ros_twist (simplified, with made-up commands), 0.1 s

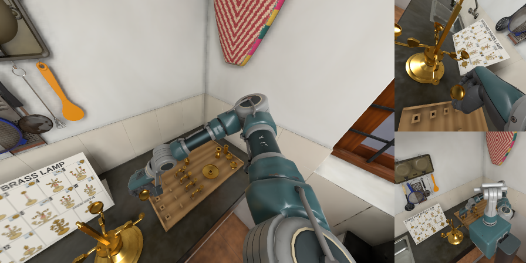R 463 -62 168, 2 4 -100, 52 85 4, 24, tips 15 19 124, 15 71 125, 6 45 63, -10 43 56, -22 41 51. Base. Head -40 38. Camera 120 -60 701, 60 -51 -62, -64 -77 0

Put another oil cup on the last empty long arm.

twist: {linear: {x: -0.126, y: 0.087, z: 0.073}, angular: {x: 0.02, y: 0.02, z: 0.30}}
gripper: {position: 0.009}
thumb: {thumb_x: 0.000, thumb_y: 0.000, thumb_z: 0.000}
index: {index_x: 0.000, index_y: 0.000, index_z: 0.000}
middle: {middle_x: 0.000, middle_y: 0.000, middle_z: 0.000}
ring: {ring_x: 0.000, ring_y: 0.000, ring_z: 0.000}
little: {little_x: 0.000, little_y: 0.000, little_z: 0.000}
cmd_vel: {linear: {x: 0.000, y: 0.000}, angular: {z: 0.00}}
head: {pan: 0.00, tilt: 0.00}
